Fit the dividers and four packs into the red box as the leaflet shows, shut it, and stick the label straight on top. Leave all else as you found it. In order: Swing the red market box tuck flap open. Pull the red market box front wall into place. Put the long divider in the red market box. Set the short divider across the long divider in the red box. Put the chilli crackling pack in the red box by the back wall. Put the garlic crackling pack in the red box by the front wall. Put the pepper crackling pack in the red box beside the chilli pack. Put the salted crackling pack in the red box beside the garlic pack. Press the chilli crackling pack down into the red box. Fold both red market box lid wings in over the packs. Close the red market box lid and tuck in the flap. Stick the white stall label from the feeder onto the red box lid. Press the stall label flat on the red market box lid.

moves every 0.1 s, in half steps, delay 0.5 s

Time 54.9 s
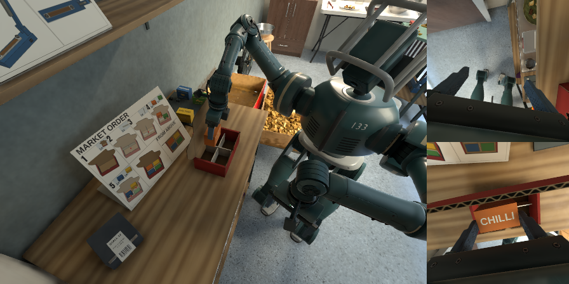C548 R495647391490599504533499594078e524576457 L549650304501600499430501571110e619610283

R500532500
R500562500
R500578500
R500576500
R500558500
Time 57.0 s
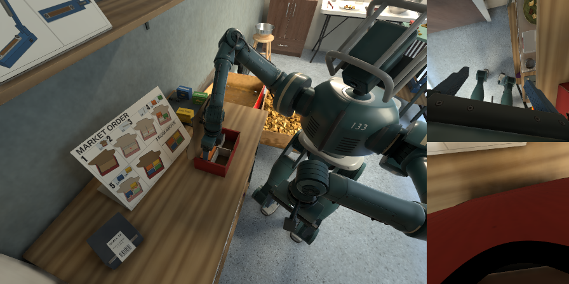C548 R491672387490599504536500593083e514583449 L549650304501600499430501571110e619610283

R534436594501454497500
R523460586501458497500e514588587
R510478569502466499500e496594557
R505486562504468499500e500582543
R502488561504468499500e520550540
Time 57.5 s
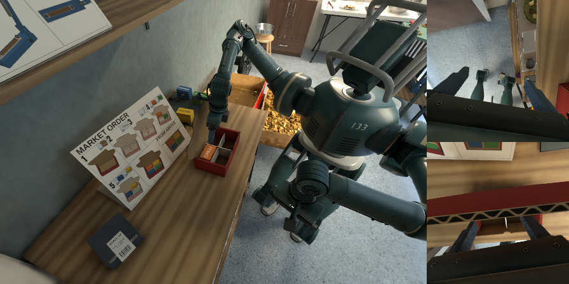C548 R497648395489599502523501597083e523581465 L549650304501600499430501571110e619610283

R500492566502466499500e551512542
R496496572502464499500e576488548
R493498576502464499500e576490541
R485502587502458499500e583490536
R475508606502450499500e587498537
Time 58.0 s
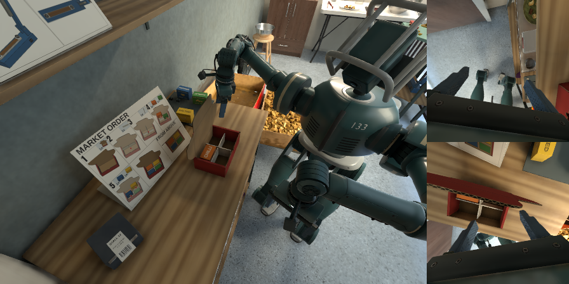C548 R503637416490599497485501599083e527604487 L549650304501600499430501571110e619610283

R468514616500446500500
R462522618500444500500
R456530614502448499500
R453534611503452501500
R450540608503454501500
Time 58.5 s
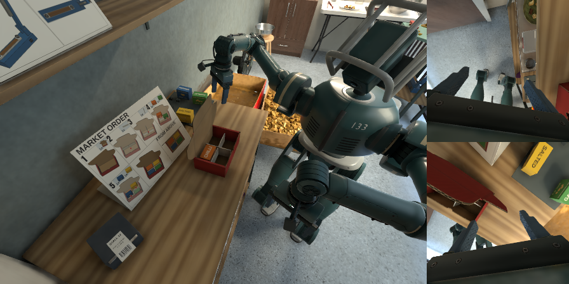C548 R501636437491599495451500587083e546604499 L549650304501600499430501571110e619610283

R446546605503456501500
R447552596502462499500
R450560586502468499500
R460558563503476501500
R476550537503484501500
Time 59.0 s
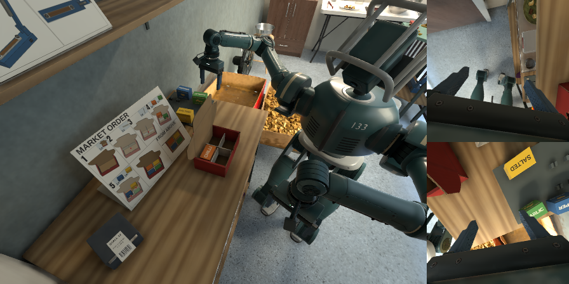C548 R490643468494599490416501554083e558611504 L549650304501600499430501571110e619610283

R487532516503492501500
hold
R497502499
hold
R500500500
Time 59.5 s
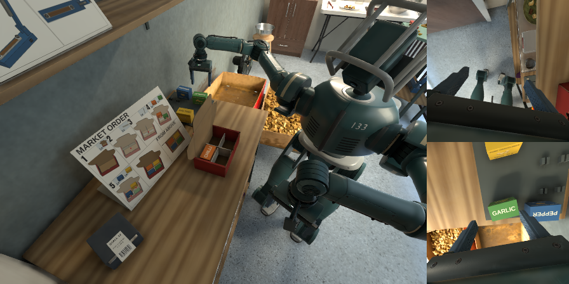C548 R478658493498599488403501524083e553615504 L549650304501600499430501571110e619610283

hold
R500506500500500500508
R497528499
R496552500
R498558501
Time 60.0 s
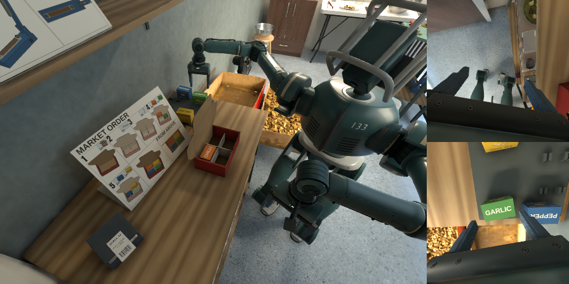C548 R476662495498599489402500520083e552616504 L549650304501600499430501571110e619610283

R500548500
R500526500
R500508500
hold
hold
R500500500500500500497
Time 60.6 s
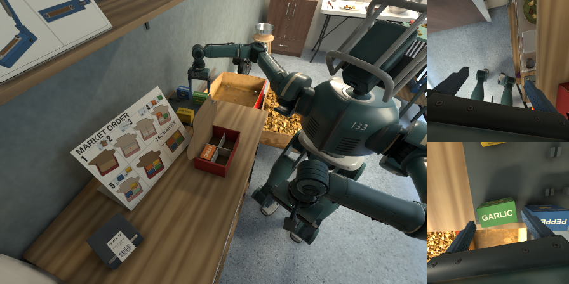C548 R475671495498599489402500520091e552618504 L549650304501600499430501571110e619610283

hold
R500500500500500500497
hold
R500500500500500500497
hold
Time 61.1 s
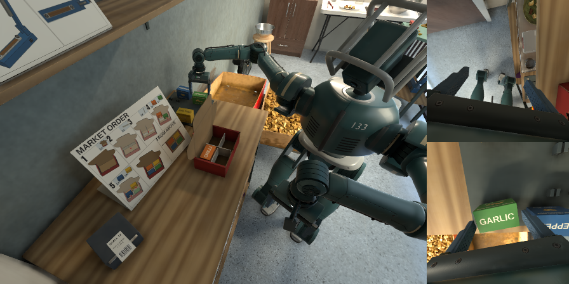C548 R475674495498599489402500520090e552618504 L549650304501600499430501571110e619610283

R500500500500500500497
hold
R500500500500500500497
hold
hold
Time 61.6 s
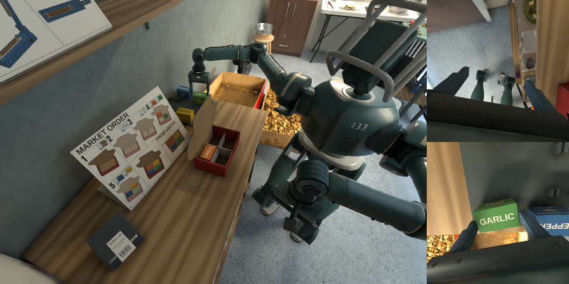C548 R475674495498599489402500520082e552618504 L549650304501600499430501571110e619610283

hold
R503478497500504500500
R510454492500512500500
R530440473501526502500
R551438454501542502500
R566438438500552500500
R574438424500556500500e556480506
R576442413500558500500
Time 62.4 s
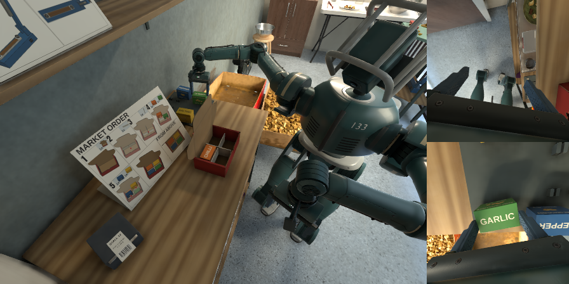C548 R475673494498599489402500521079e552618504 L549650304501600499430501571110e619610283

R573446405498558501500
R569452400497558499500
R562456394497556499500
R555462388498556501500
R549470382498558501500
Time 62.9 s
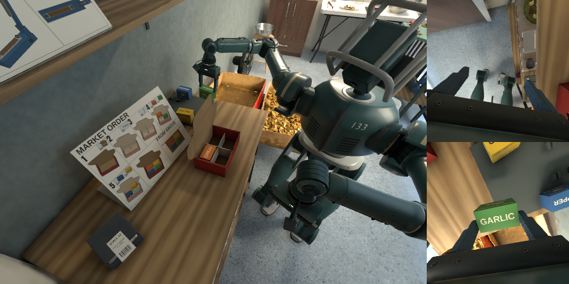C548 R490656481493599492418499557079e565612506 L549650304501600499430501571110e619610283

R538478378497556499500
R529488377497554499500
R517500384498548501500e411446447
R509508396498542501500e397472444
R505520402497540499500e404472436
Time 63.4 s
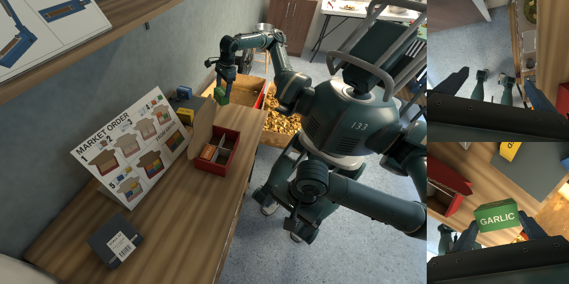C548 R508643453489599496460499592079e569602503 L549650304501600499430501571110e619610283

R497536405496540500500e428450421
R495548414496538501500e445446414
R495552442498526501500e452474437
R495548472497514499500
R498528488
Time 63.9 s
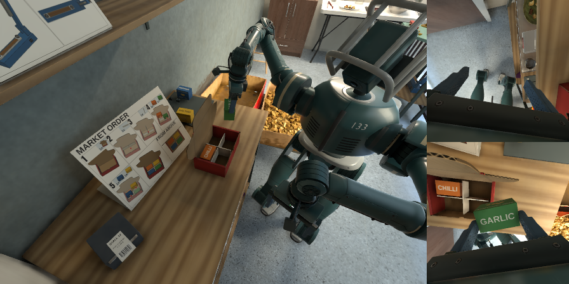C548 R515640422489599502507499600079e548588491 L549650304501600499430501571110e619610283

hold
R499500498498500501500
hold
R500504500
R497522499
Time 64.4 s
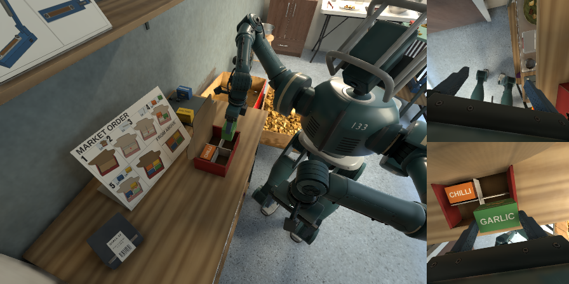C548 R514652404490599505535499594079e533579473 L549650304501600499430501571110e619610283

R495544498500502500500
R496558500
R500564500
R500560500
R500548500
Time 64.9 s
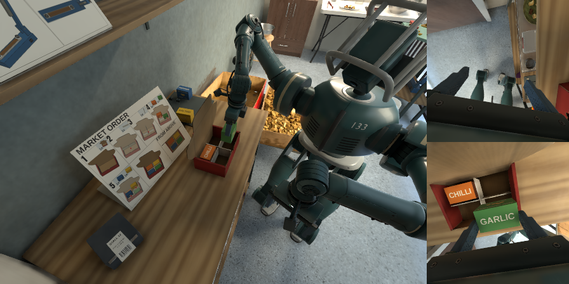C548 R514654404490599503535500594079e532579473 L549650304501600499430501571110e619610283

R500534500
R500522500
R500510500
hold
hold
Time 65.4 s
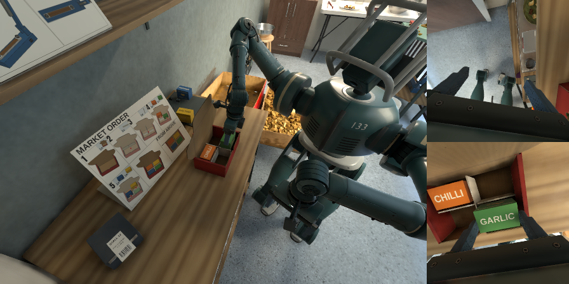C548 R513669403490599504536500593079e526581468 L549650304501600499430501571110e619610283

R500500500500500500505
hold
R500494500
R500470500
R499442503500498500500
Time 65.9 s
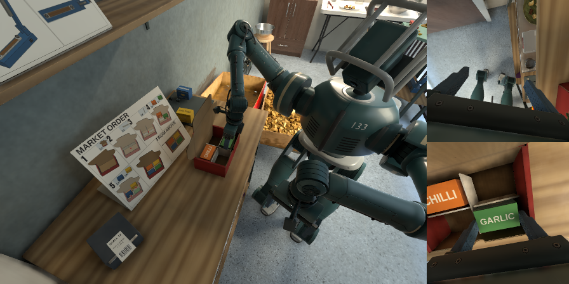C548 R513674403490599504536500593079e523582466 L549650304501600499430501571110e619610283

R497418514500490500500
R494404528500482500500
R488408552502472499500e558520572
R483416573502466499500e570526576
R474428594502460499500e578532575
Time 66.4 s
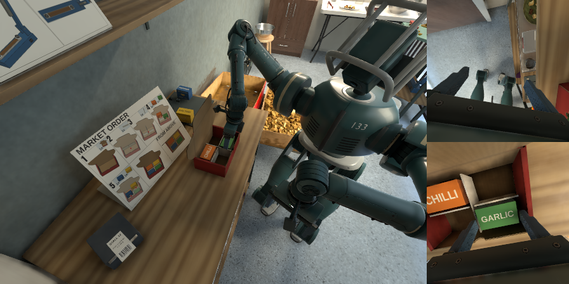C548 R513671403490599504536500593084e524582467 L549650304501600499430501571110e619610283

R465440608502456499500e574540568
R456456614502456499500e563546557
R449468618502456499500e553544544
R445482618502456499500
R441492618504456499500
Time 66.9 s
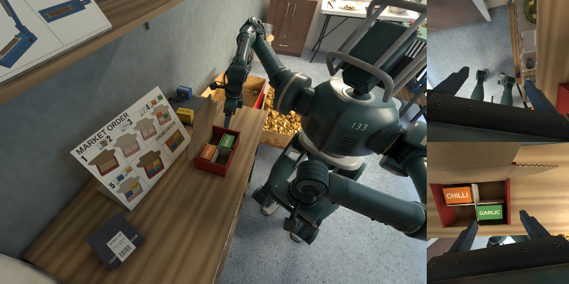C548 R510647414489599501517501599084e539585484 L549651304501600500430501571110e619610283

R436500617504458499500
R431508615503458501500
R428518612503460501500
R427524610504460500500
R424530607503460501500
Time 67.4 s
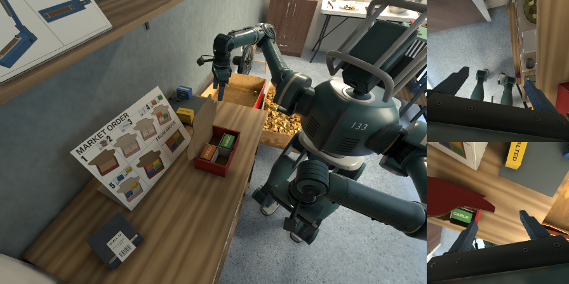C548 R499636445490599496475502597084e556597499 L549650304501600499430501571110e619610283

R422538603502460499500
R421544599504460500500
R419550596504462500500
R429552583503466501500
R437552570503468501500
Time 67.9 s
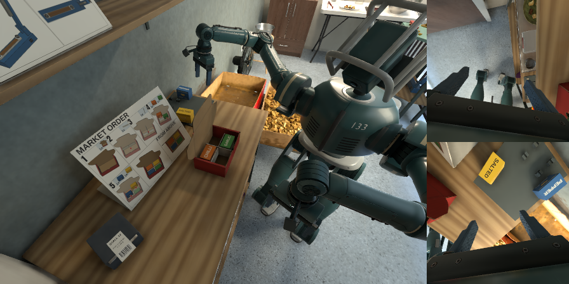C548 R480639475492599492439501579084e553605501 L549650304501600499430501571110e619610283

R449552556504472500500
R465552537504480500500
R482538520503488501500
R493518509
hold
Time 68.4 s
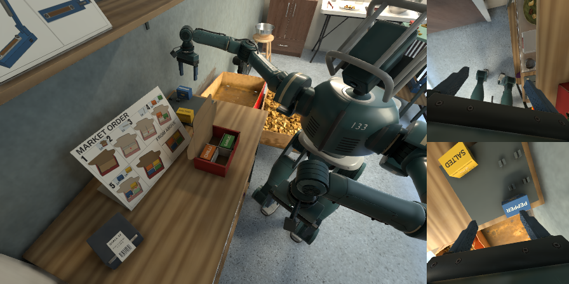C548 R459651500495599489415501552084e535613495 L549650304501600499430501571110e619610283

R499500503
hold
hold
R500528500502500499508
R502556499
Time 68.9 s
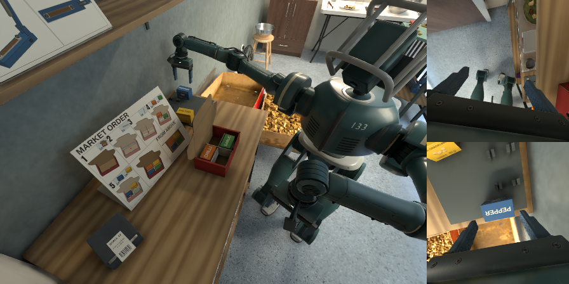C548 R452662509496599489407500537084e523620487 L549650304501600499430501571110e619610283

R502564499500502500500
R502554499
R502530499
hold
R500500500
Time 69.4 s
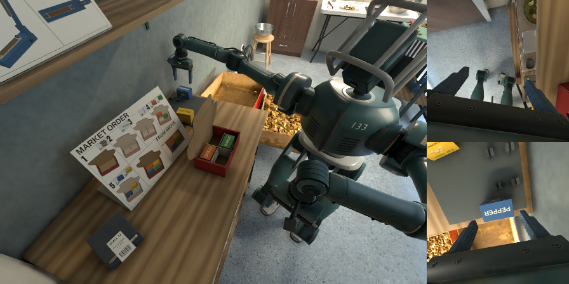C548 R451664509496599490407500538087e523620488 L549650304501600499430501571110e619610283

hold
R500500500500500500497
hold
hold
R500500500500500500497
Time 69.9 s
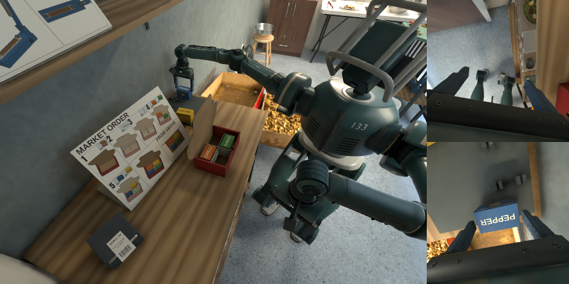C548 R452675509496599491408500539092e525620490 L549650304501600499430501571110e619610283

hold
R500500500500500500497
hold
R500500500500500500497
hold
R500500500500500500497
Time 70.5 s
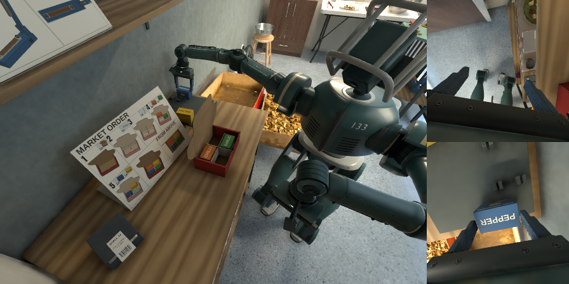C548 R452675509496599491408500539086e525620490 L549650304501600499430501571110e619610283

hold
hold
hold
hold
R502480499500502500500
R509458495500508500500
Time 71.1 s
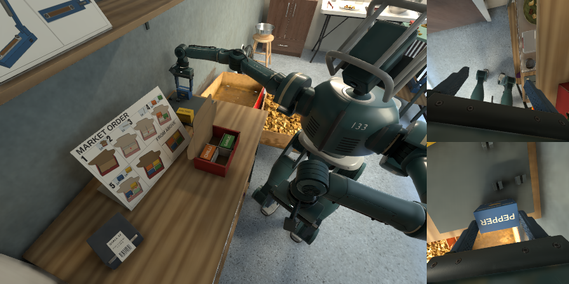C548 R452675509496599491408500539079e525620490 L549650304501600499430501571110e619610283

R531446480500518500500
R555446466500528500500
R574450452498534501500
R585452441498536501500e600446536
R591454430498534501500e598450526
R591456426497534499500e589454515
R588458423497532499500
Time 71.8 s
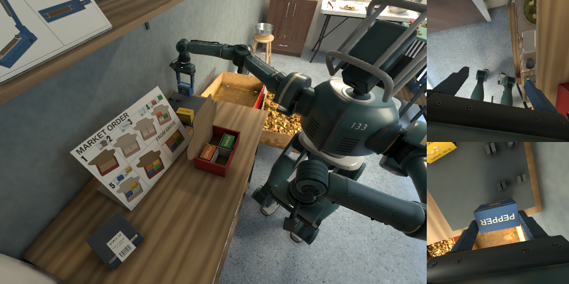C548 R456666506495600491412499547079e530616493 L549650304501600499430501571110e619610283

R586458417497530499500
R582462412497530499500e557488504
R579466409499530498500e539520513
R573468405500528500500e515538516
R569470400498528501500e501524508
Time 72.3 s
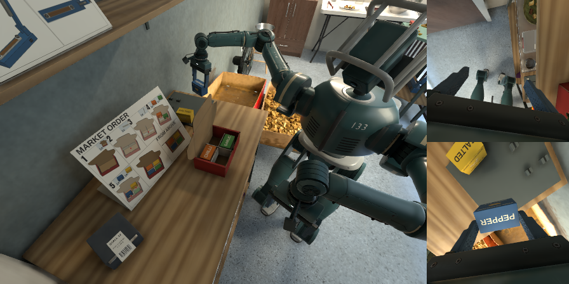C548 R479653488492599493432499573079e556603501 L549650304501600499430501571110e619610283

R563474396497528499500e490494497
R556476390497528499500
R546482386497528499500
R538488382497528499500
R526494380500528500500
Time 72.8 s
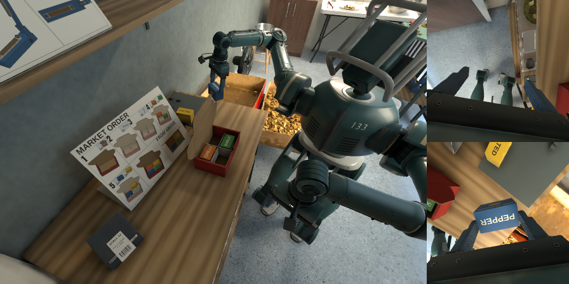C548 R501643464490599496454499589079e570602503 L549650304501600499430501571110e619610283

R517500378498528501500
R506506382497530499500e402452429
R497510392497528499500e417448419
R487516396496528500500e443434404
R480524392496530501500e450434387
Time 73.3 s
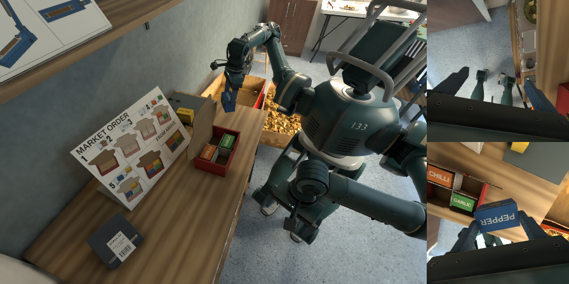C548 R514638434489599499480499598079e561594499 L549650304501600499430501571110e619610283

R471534391498532501500e432464385
R463542399496534500500e423498395
R463548416496532500500e428518414
R474544444496524501500e444526444
R484534470496516501500e463524471
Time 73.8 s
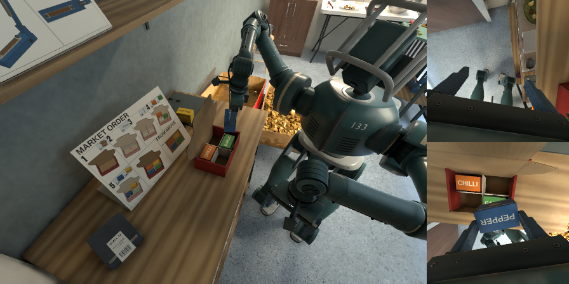C548 R514641404489599502508499600079e540577477 L549650304501600499430501571110e619610283

R491516488
R497504497
R499500498
hold
hold
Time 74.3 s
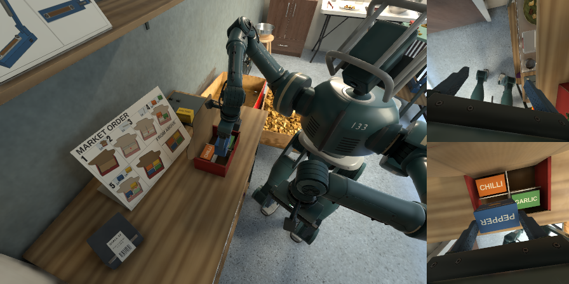C548 R506652382490599504534499594079e522575452 L549650304501600499430501571110e619610283

R500532500e480524497
R500564500e467536491
R498578501e472530483
R496576501
R498560501
R498538501
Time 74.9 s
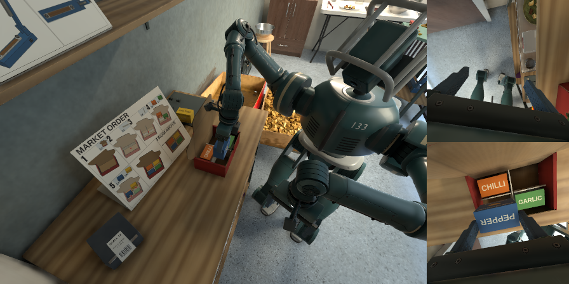C548 R505654382489599503536501593079e520576450 L549650304501600499430501571110e619610283

R500518500
hold
hold
R500500500500500500505
hold
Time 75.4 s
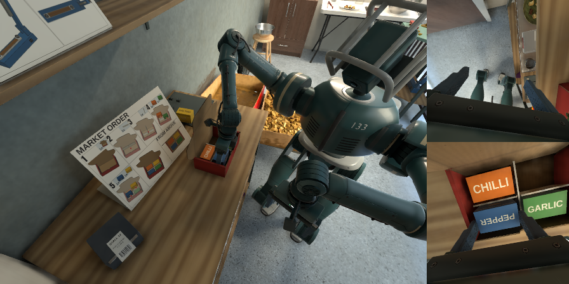C548 R504673382490599504536500593079e513584446 L549650304501600499430501571110e619610283

R500496500
R500472500
R501444502
R502420510500494500500
R501406523500488500500
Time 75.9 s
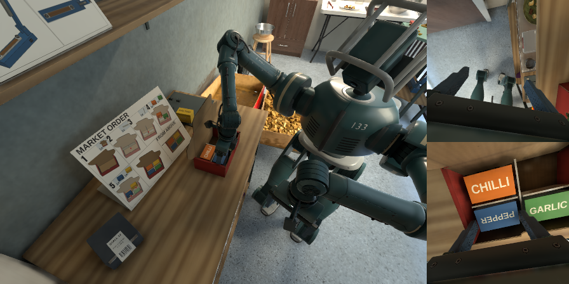C548 R504674382490599504536500593084e512584445 L549650304501600499430501571110e619610283

R502404551502478499500
R506406577502468499500e525538604
R504422599502464499500
R501438607502462499500
R498464578502472499500
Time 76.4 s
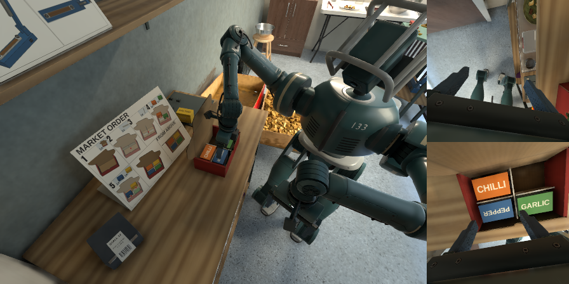C548 R505660383489599503533501594084e516582451 L549650304501600499430501571110e619610283

R497486542502484499500
R496494527504490499500
R495496526502492499500
R495494526501492502500
R497494525503490501500
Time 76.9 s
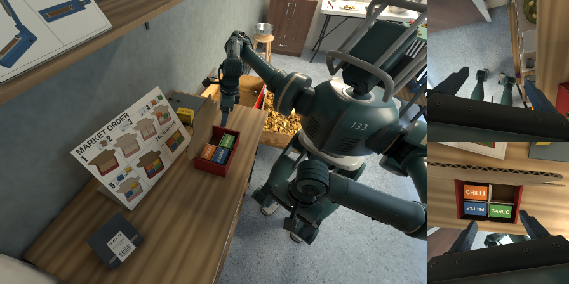C548 R506639406489599499503502600084e522596478 L549650304501600499430501571110e619610283

R497494525502490499500
R497494525500492500500e495538504
R497492525500492500500e508520514
R496492527502490499500e519502521
R491496533502488499500e530494527
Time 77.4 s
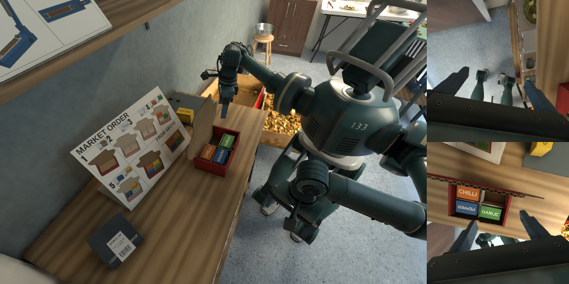C548 R505637414489599499493501600084e521609483 L549650304501600499430501571110e619610283

R488498535500486500500e540484532
R487496537500484500500
R488496537500484500500
R488498535500486500500e544478524
R486498536500486500500e545476521
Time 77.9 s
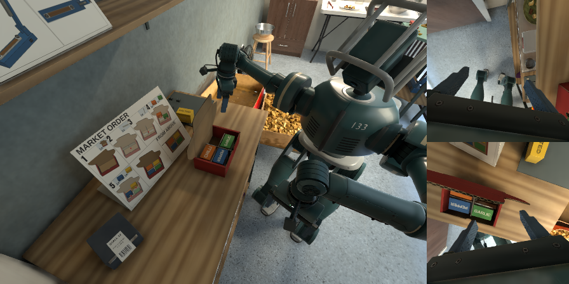C548 R504635421490599498483500598084e522617486 L549650304501600499430501571110e619610283

R473500551500474500500e556470523
R448506576502456499500e564462522
R423514588502442499500e539478513
R404526580500436500500
R395542562500436500500
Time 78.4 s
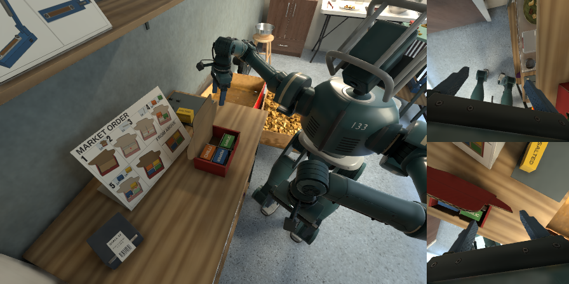C548 R500634431490599496469500595084e534611494 L549650304501600499430501571110e619610283

R393554544502436499500
R399566526503440501500
R412580511501448502500
R434580502500460500500
R465566499502474499500
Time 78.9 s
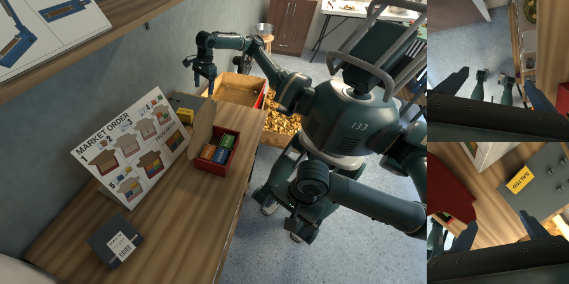C548 R481639451493599492429501570084e544607498 L549650304501600499430501571110e619610283

R486544497503488501500
R497518497501496502500
hold
R499500498
hold
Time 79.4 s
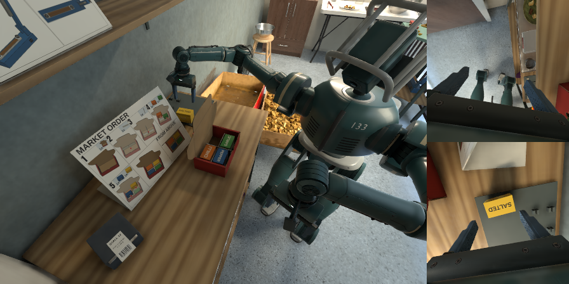C548 R459658457498599489405501531084e529616492 L549650304501600499430501571110e619610283

R500514500500500500508
R503540501
R503556501
R502556499
R502540499
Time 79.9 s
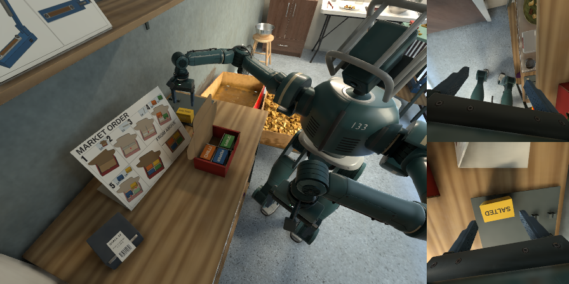C548 R458662456497599490404500527084e528617491 L549650304501600499430501571110e619610283

hold
R500502500
hold
hold
R500500500500500500497
